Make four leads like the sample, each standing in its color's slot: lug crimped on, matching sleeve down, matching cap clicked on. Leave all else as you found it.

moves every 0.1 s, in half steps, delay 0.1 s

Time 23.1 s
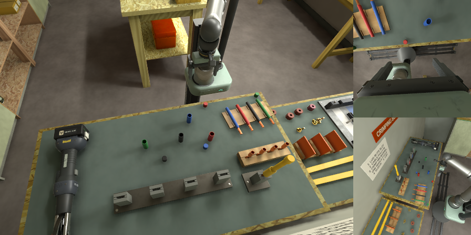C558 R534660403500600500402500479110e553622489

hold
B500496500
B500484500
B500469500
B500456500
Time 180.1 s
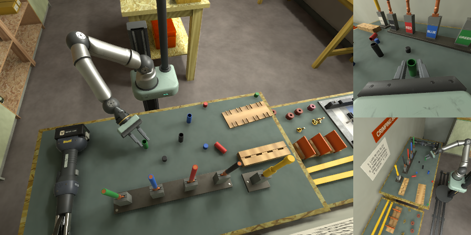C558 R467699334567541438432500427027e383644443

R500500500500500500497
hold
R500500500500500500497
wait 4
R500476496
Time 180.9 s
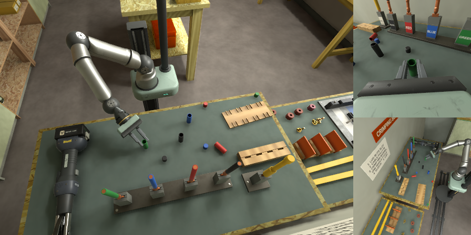C558 R467699334567541438432500427023e383644443

R500448488500504500500
R500428472500510500500
R497416454500514500500
R497412442500518500500
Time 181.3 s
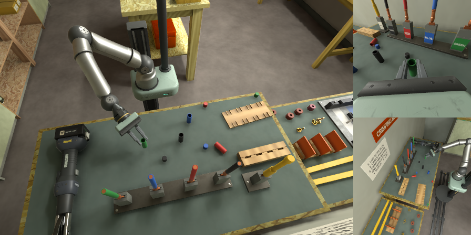C558 R467687329564541434428500430023e394633445

R495412437498520499500
R495414432498522499500
R495416432501522498500
R497414433500522500500
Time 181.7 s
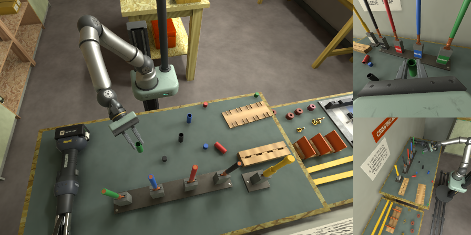C558 R466665313552541425417501444023e413621443

R494414434498522499500
R494414434498522499500
R494414434500522500500
R495414432500522500500
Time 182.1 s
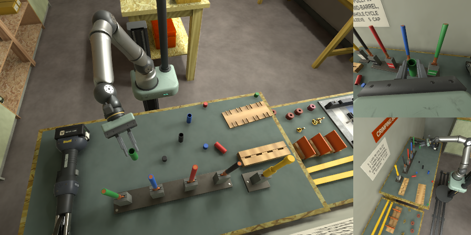C558 R465648300540540418410501456023e431617437

R491416432498524499500
R484422428498524499500
R478426427500524500500
R464444423502526501500
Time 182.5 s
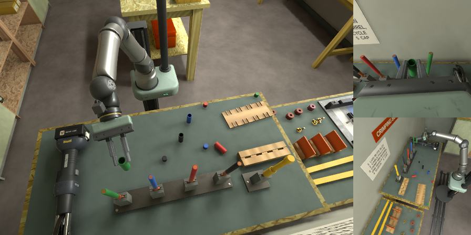C558 R462627283524540411403501475023e443622423

R453460426501526503500
R454482443499520502500
R463498464499514502500
R477500484
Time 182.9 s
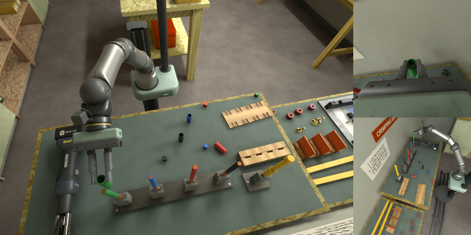C558 R454622271510541409401500489023e447633407

R492502493
R497500498500502500500
hold
hold
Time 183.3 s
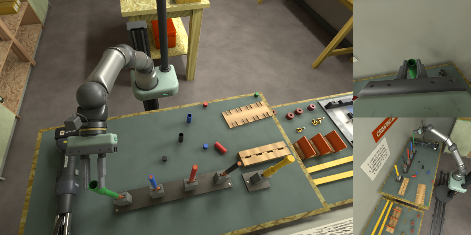C558 R452622270508541409400500491023e447634406

hold
R500500500
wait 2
R501506498
R503514499
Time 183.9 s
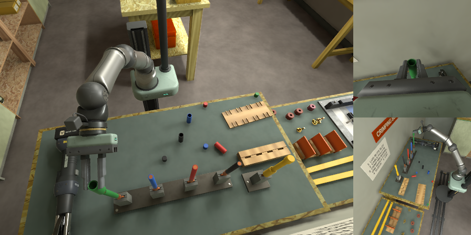C558 R452623269508541409400500491023e447634406

R503516499
R500514500
R500518500
R500518500
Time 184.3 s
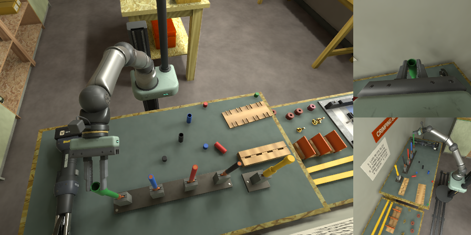C558 R452627270508541409400500491023e447632408

hold
hold
R500500500
hold
R500504500500500500496
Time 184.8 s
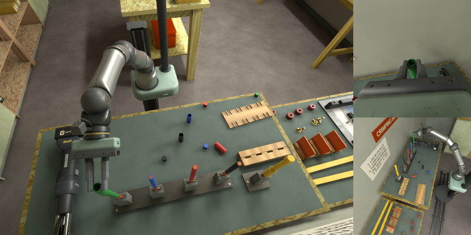C558 R452627270508541409400500491023e447632409

R500520500
R499538502
R498560508
R497578512
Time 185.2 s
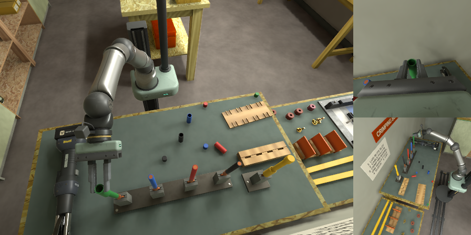C558 R452636270508541409400500491023e446629413

R497588512
R497588510
R498578508
R501562503
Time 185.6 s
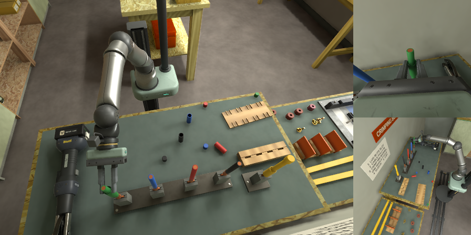C558 R452656273508541409400500491023e444626416

R500554500
R498552499
R500550500
R501562498
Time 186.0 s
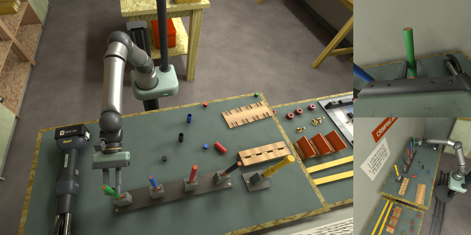C558 R452664273508538408400500492023e443626416

R500564496
R500554496
R500542496
R500534496
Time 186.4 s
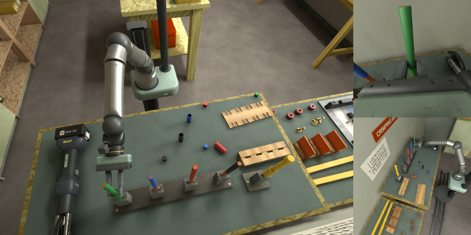C558 R452669273508538408400500491023e442627415

R499530497
hold
R500520496
R500512496
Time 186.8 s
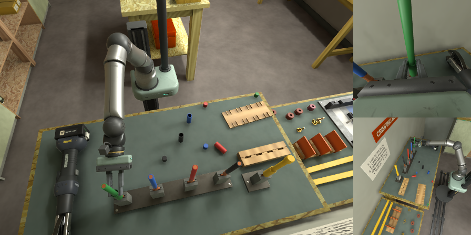C558 R452670273508539408400500491023e442627415

R500510496
hold
hold
R501512498
R501516498
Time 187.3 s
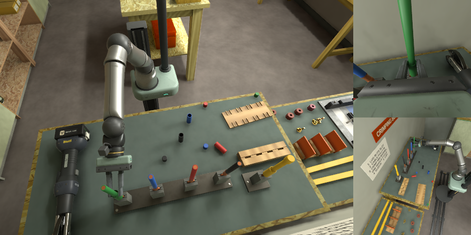C558 R452670273508540409400500491023e443627415

R499520497
R499524497
R499526497
R500528496
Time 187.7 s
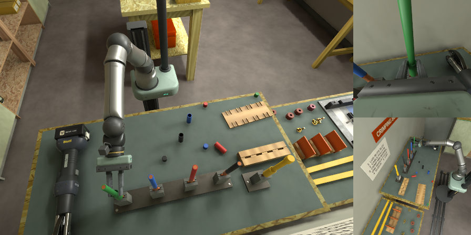C558 R452670273508538408400500491023e442627415

R500528496
hold
R499516497
R499508497
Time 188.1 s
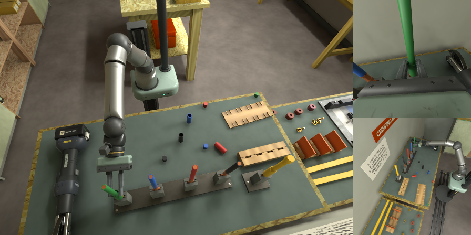C558 R452670273508538408400500491023e442627415

R499506497
hold
hold
R500506500503500499518
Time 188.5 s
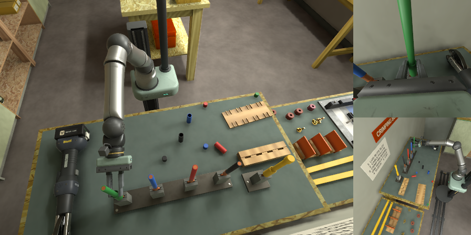C558 R452670273508540409400500491023e443628415

hold
hold
hold
R498492511
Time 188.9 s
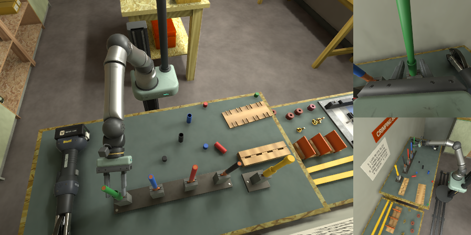C558 R452671273508541409400500491041e442628414

R497484533
R497476556
R503470571
R519478578503500502500
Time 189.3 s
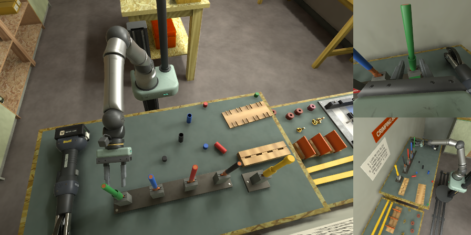C558 R452665286508541409400500492041e442621425

R545490582510502503500
R560500576511506502500
R557506568509506501500
R552508563506506501500e547484551
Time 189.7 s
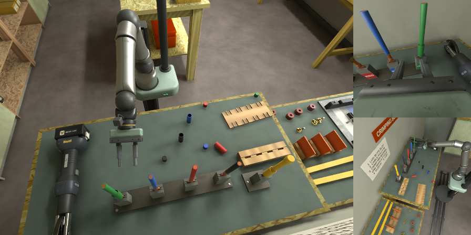C558 R464666303504547412400499495041e455614440

R547510555506504501500e537488545
R545512550504504500500e532492540
R543514546e529492538
R543514546502504501500e523494536
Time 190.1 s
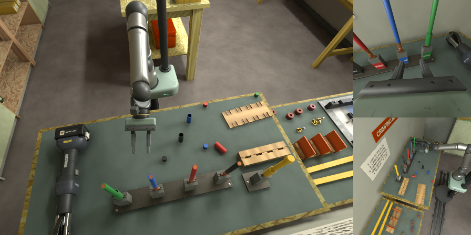C558 R473668314502549413400499497041e462611450

R542514548e517494535
R542514548500504500500e506494534
R546518552e494494531
R556522563500504500500
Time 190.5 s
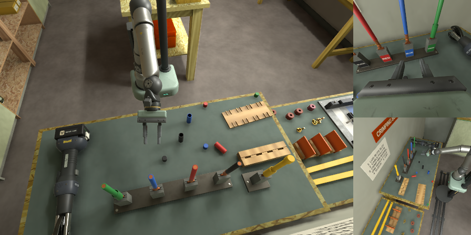C558 R483672326499549413400498500041e463610457

R565526575499504502500
R567528579497504501500
R567530576
R565532575497502498500
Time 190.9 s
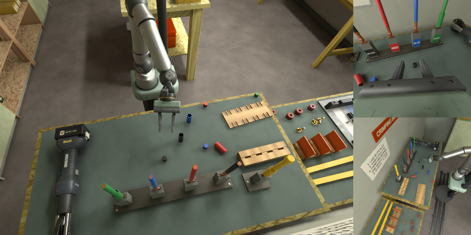C558 R498678343497548412400498502041e458609463

R564534577496502500500
R564534577496502500500
R563536574494500499500
R561538570494500499500
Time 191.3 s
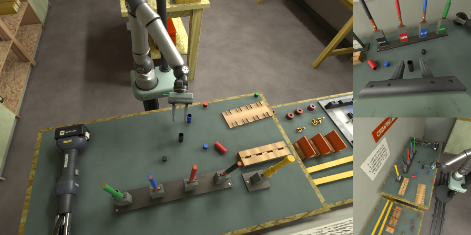C558 R511685358497544410400499503041e460609464

R553534564494500499500
R539524548
R524516530498500499500
R512508512
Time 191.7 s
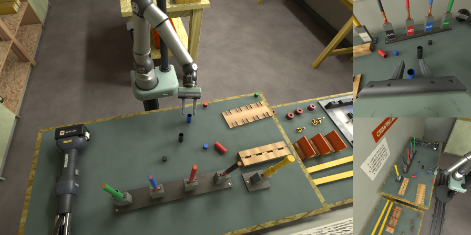C558 R520691370497541409400500503041e465609465

R505502503
hold
hold
hold
R500514500
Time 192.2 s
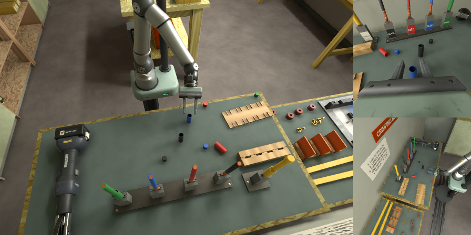C558 R520691370497541409400500503041e466609465

R500528500
R501532498
R500530500500500500497
R499522502
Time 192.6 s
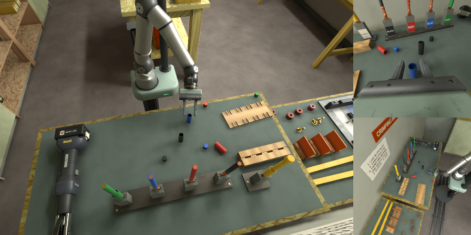C558 R520696370497541409400500503041e471610464

R500512500500500500497
R498506499
R500502500500500500497
R500500500
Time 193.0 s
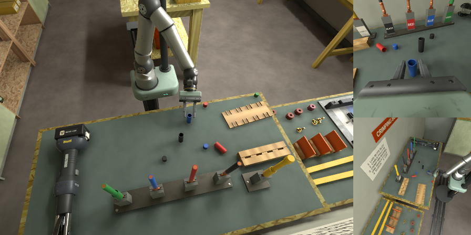C558 R520699370497541409400500503032e473611464

R500500500500500500497
hold
R500500500500500500497
hold
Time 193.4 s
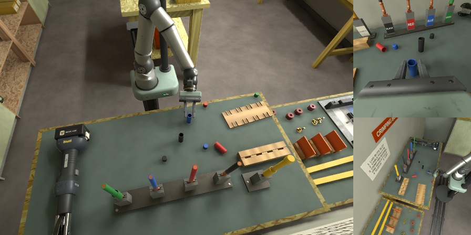C558 R520699370497541409400500503026e473611464

R500500500500500500497
hold
R500500500500500500497
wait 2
R500500500500500500496
R500500500500500500508
hold
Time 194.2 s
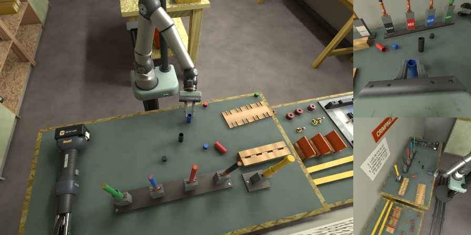C558 R520699370497541409400500503023e473611464

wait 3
R498476496
R495450488500498500500
R486432469500496500500
R480426447500494500500
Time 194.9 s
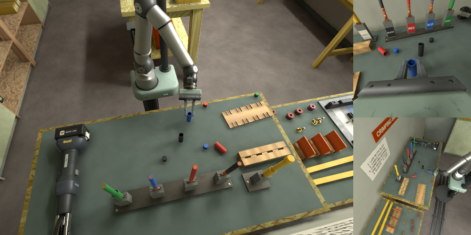C558 R518687365499541409400500501023e465609465

R477426433500492500500
R474428429500492500500
R472430428500492500500
R472430426500492500500
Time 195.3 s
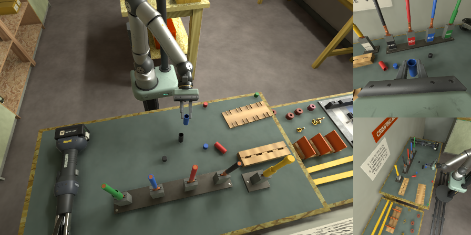C558 R513673351504541409400500496023e457609465

R472430426498490499500
R472430426498490499500
R470432425500492500500
R472436426500492500500
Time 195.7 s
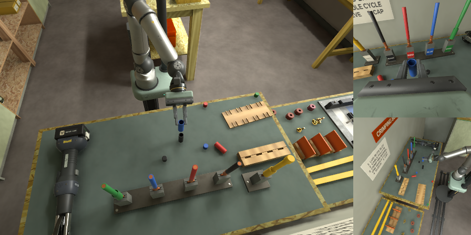C558 R506658334510541410401500489023e458609463

R475440432500490500500
R475444439497492501500
R478448443497492501500
R479450444500492500500
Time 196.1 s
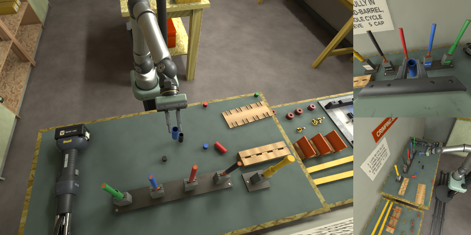C558 R500644318516541410402500482023e462610457

R478450443500492500500
R476446438500492500500
R473438431498492499500
R470436425498490499500
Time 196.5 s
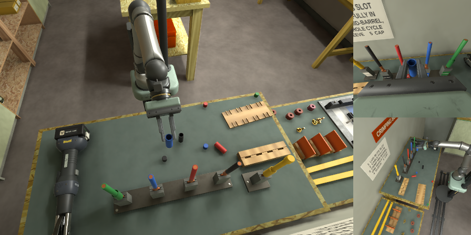C558 R495631303522540411403500476023e463612445

R468440421500490500500
R464452419500490500500
R464464419497490501500
R469480431497492501500
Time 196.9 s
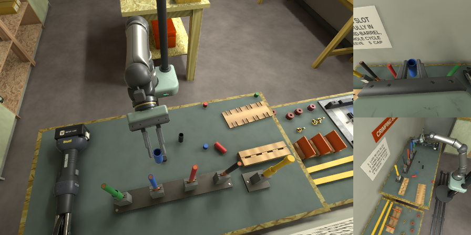C558 R488622287528541413405500470023e461621425

R477496452498494499500
R487500474
R494500490
R499500497
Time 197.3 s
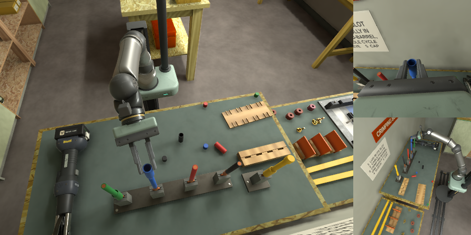C558 R485621280530540414406500467023e459626416

hold
hold
hold
R501508498502500501500
R502514497
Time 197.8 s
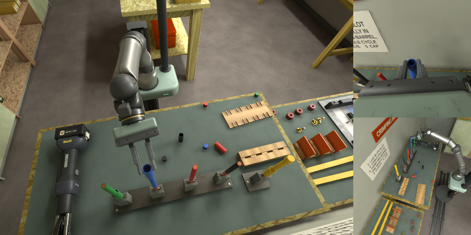C558 R485623280530541414406500467023e459626416

R501516498
R502514501
R501516503
R500518500
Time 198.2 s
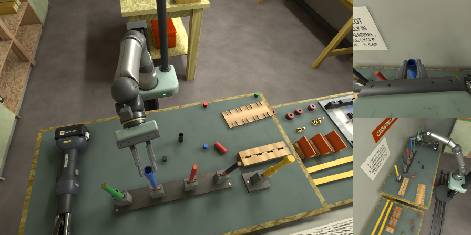C558 R485626280530541414406500467023e459625417

R500512500
hold
hold
hold
R500518500500500500506
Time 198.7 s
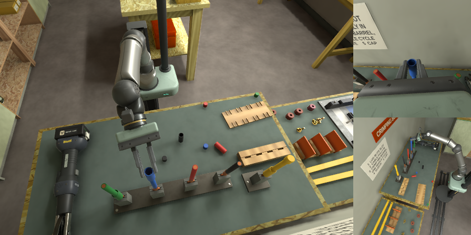C558 R485627280530541414406500467023e459625418

R500540500
R498562499
R500580500
R502590501
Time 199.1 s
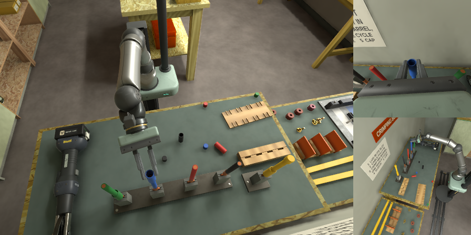C558 R485638279530541414406500467023e457623420

R500588500
R500576500
R500564500
R499554502
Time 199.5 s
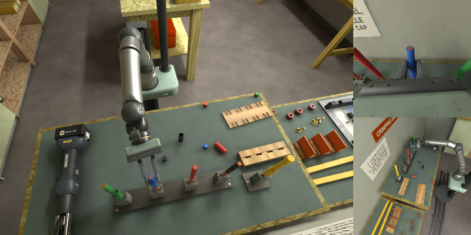C558 R485656279530541414406500467023e453624419

R500550500
R500548500
R501560498
R500562496
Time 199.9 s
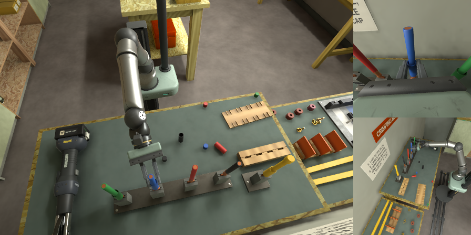C558 R485665280530538413405500468023e449625418

R502554497
R501544498
R500538496
R499534497
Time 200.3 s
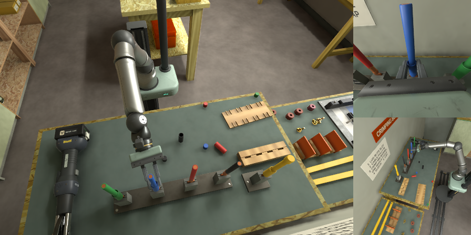C558 R485669280530538413405500468023e446626416

R501528498
R501516498
R501504498
hold
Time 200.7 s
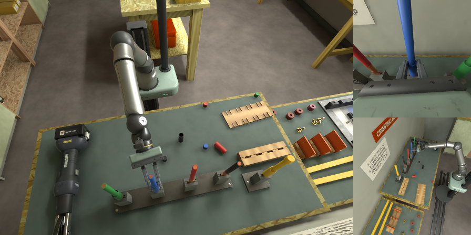C558 R485670280530540413406500467023e447626416

R500502500
hold
hold
hold
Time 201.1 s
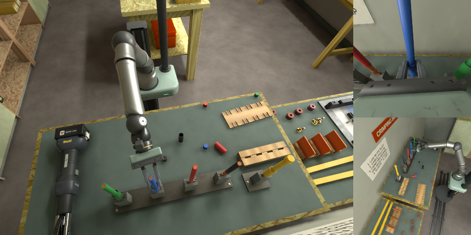C558 R485670279530540414406500467023e448626416

hold
hold
hold
hold
